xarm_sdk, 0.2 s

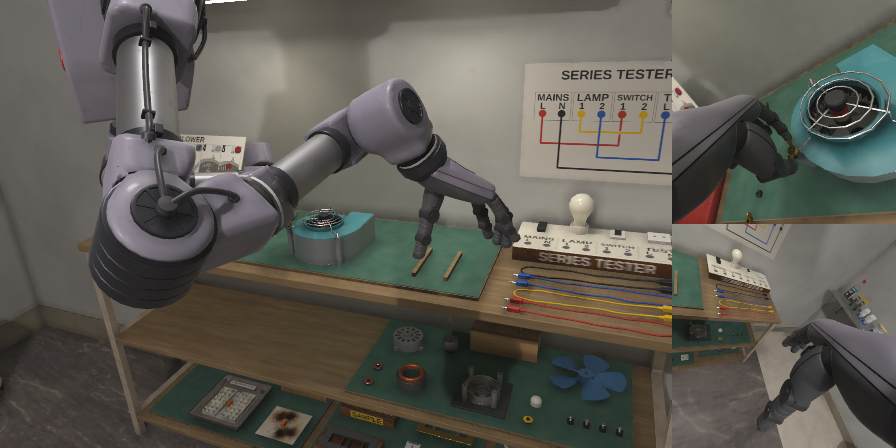R 380 -360 334, 0 0 -100, 100 0 0, 96, tips 15 -12 123, 26 105 124, 5 106 125, -16 106 122, -40 102 103. L 306 396 115, 0 -1 -100, -50 -86 1, 15, tips 14 -25 125, 22 -67 126, 5 -45 63, -12 -43 56, -28 -40 51. Base. Camera 8 -973 667, 28 88 -38, 94 -33 -8
right.set_servo_cartesian([380.1, -359.8, 334.3, -179.9, 0.1, 90.1])
right.set_gripper_position(850)
right.move_thumb(15.0, -12.1, 123.0)
right.move_index(25.9, 105.5, 124.4)
right.move_middle(5.0, 106.4, 125.3)
right.move_ring(-16.1, 106.2, 121.7)
right.move_little(-39.7, 102.1, 103.2)
left.set_servo_cartesian([306.2, 395.9, 115.2, 179.6, -0.3, -30.2])
left.set_gripper_position(136)
left.move_thumb(14.4, -25.2, 124.6)
left.move_index(22.2, -66.5, 126.0)
left.move_middle(5.0, -44.6, 63.2)
left.move_ring(-11.8, -42.6, 55.5)
left.move_little(-27.6, -39.5, 50.7)
base.move(0.0, 0.0, 0.0)

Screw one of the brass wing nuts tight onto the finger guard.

right.set_servo_cartesian([379.9, -360.2, 334.6, -179.9, 0.1, 90.1])
right.move_thumb(15.0, -12.0, 123.1)
right.move_index(25.9, 105.4, 124.4)
right.move_middle(5.0, 106.3, 125.3)
right.move_ring(-16.1, 106.2, 121.8)
right.move_little(-39.7, 102.0, 103.2)
left.set_servo_cartesian([306.1, 395.0, 114.7, 179.8, -0.2, -10.5])
left.set_gripper_position(134)
left.move_thumb(14.6, -25.4, 124.5)
left.move_index(22.1, -66.6, 125.7)
left.move_ring(-11.6, -42.6, 55.4)
left.move_little(-27.2, -38.7, 51.3)
